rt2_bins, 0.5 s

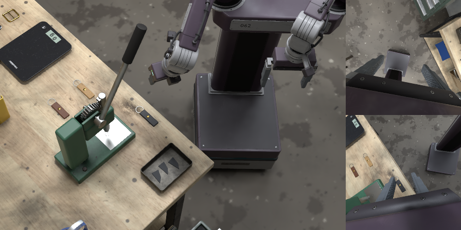R 364 -394 179, -32 -21 -92, -40 92 -7, 46. L 406 -29 236, 0 0 -100, 0 -100 0, 110. Camera 1239 -423 1528, -48 4 -87, 0 100 5

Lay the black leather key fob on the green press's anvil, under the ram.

0 166 117 69 115 175 174 148 128 128 128 128 128 128 0
